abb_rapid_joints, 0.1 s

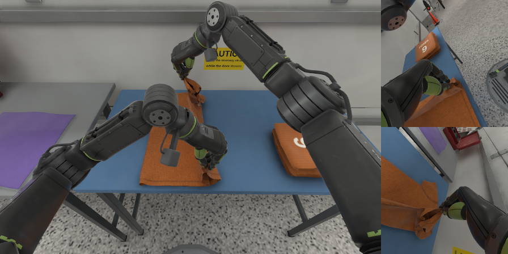R joints 88 5 -61 46 84 -72 -52, 651 22 949, 29 -3 -96, 12 99 0, 0, tips 14 48 124, 21 54 127, 4 45 123, -12 47 121, -28 49 109. L joints 57 18 -54 117 72 -87 -3, 344 -48 863, 0 0 -100, -5 100 0, 0, tips 16 -40 125, 22 -52 126, 2 -47 124, -13 -47 122, -27 -49 110. Torso joints 301. Base. Head 0 47. Camera 103 0 1269, 68 0 -73, 0 -100 0
T_ROB_R: MoveAbsJ [87.7,5.0,-60.8,45.9,84.2,-71.9,-52.2], vmax, fine, tool0;
T_ROB_R: g_MoveTo 0.0;
T_ROB_R: Set_thumb [14.1,48.5,123.7];
T_ROB_R: Set_index [21.2,54.0,126.7];
T_ROB_R: Set_middle [4.3,45.4,123.4];
T_ROB_R: Set_ring [-12.5,47.0,121.1];
T_ROB_R: Set_little [-27.8,49.0,109.2];
T_ROB_L: MoveAbsJ [57.5,17.9,-54.4,117.4,72.1,-86.7,-3.3], vmax, fine, tool0;
T_ROB_L: g_MoveTo 0.0;
T_ROB_L: Set_thumb [15.6,-40.0,124.7];
T_ROB_L: Set_index [21.8,-52.3,126.3];
T_ROB_L: Set_middle [2.5,-46.5,124.2];
T_ROB_L: Set_ring [-12.6,-46.8,122.0];
T_ROB_L: Set_little [-27.1,-48.8,109.5];
Set_torso [300.6];
Set_base [0.0,0.0,0.0];
Set_head [0.1,46.9];

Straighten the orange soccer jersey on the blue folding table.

T_ROB_R: MoveAbsJ [86.7,2.3,-62.2,46.2,81.2,-68.7,-49.2], vmax, fine, tool0;
T_ROB_R: Set_thumb [16.8,63.3,117.6];
T_ROB_R: Set_index [19.4,37.3,120.3];
T_ROB_R: Set_middle [4.6,43.5,122.6];
T_ROB_R: Set_little [-27.7,49.2,109.1];
T_ROB_L: MoveAbsJ [56.4,20.2,-53.8,118.7,72.8,-86.3,-4.4], vmax, fine, tool0;
T_ROB_L: g_MoveTo 0.3;
T_ROB_L: Set_thumb [20.7,-79.1,102.5];
T_ROB_L: Set_index [18.0,-26.4,113.3];
T_ROB_L: Set_middle [4.6,-38.3,119.7];
T_ROB_L: Set_ring [-12.6,-47.3,122.0];
T_ROB_L: Set_little [-27.5,-49.2,109.1];
Set_head [0.0,47.0];
